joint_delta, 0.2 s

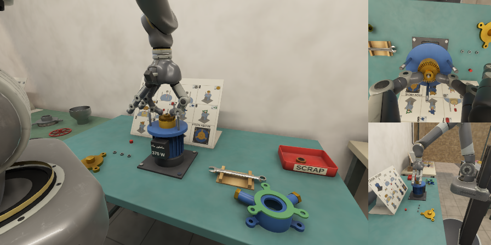R joints 6 13 31 120 -25 57 -98, 467 160 182, 1 -1 -100, -38 92 -1, 26, tips 0 -26 158, 30 124 158, 0 23 161, -30 122 159. Torso joints 732. Camera 104 -285 371, 66 66 -36, 70 -71 -2

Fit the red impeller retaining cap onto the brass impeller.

R500500500500500500500501t500500500i500500500m500500500r500503497
